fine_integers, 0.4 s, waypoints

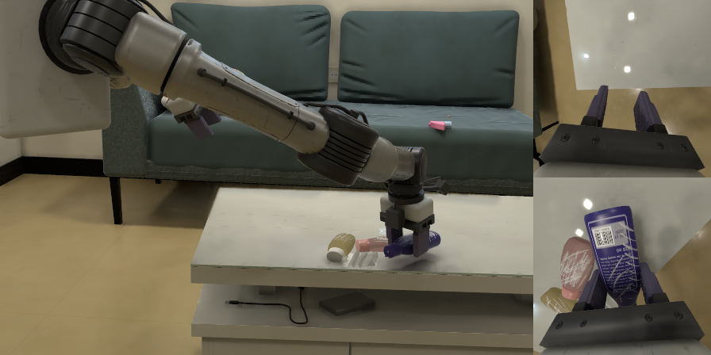R 653 -306 38, 19 2 -98, 7 -100 -1, 51. L 444 102 240, 57 -10 -82, -74 -49 -45, 42. Base. Camera -427 -1154 509, 62 75 -24, 77 -63 2
65312,-30587,3774,-31098,-998,-2966,5077,44366,10219,23983,-24031,14437,-8233,4237,0,0,0

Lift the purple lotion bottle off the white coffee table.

63418,-27114,8661,-30185,244,1121,4078,44918,3408,23220,-20812,16664,-7976,4237,-3,6,0
